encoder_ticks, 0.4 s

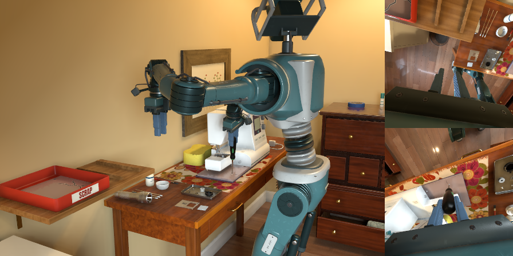R joints 73 44 -95 134 -117 100 98, 311 -180 949, 11 -23 -97, 13 97 -22, 25. L joints 91 77 -79 123 97 -99 46, 359 328 1095, 1 0 -100, 1 -100 0, 24. Torso joints 470. Base. Camera -365 1397 1382, 48 -85 -21, -87 -49 -2
2881,2551,965,3577,718,3189,3162,25,3082,2926,1149,3442,3146,917,2575,24,470,0,0,2048

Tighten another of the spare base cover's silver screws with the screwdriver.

2956,2550,889,3576,745,3136,2596,0,3081,2927,1149,3443,3146,917,2575,25,470,0,0,2048
